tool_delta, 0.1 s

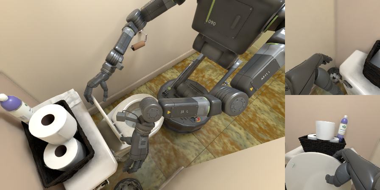R -202 609 346, 2 77 -63, -85 -33 -42, 46, tips 15 17 124, 21 78 126, 4 77 125, -12 78 122, -28 80 109. L -57 595 98, -53 85 -4, -20 -7 98, 96, tips 15 12 123, 21 -106 124, 4 -106 125, -13 -107 122, -28 -104 102. Camera 1350, 2 85 53, 100 -3 0

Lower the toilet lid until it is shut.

R499445478491515490499t499500500i500499500m500499500r500499500l500500500 L500500500
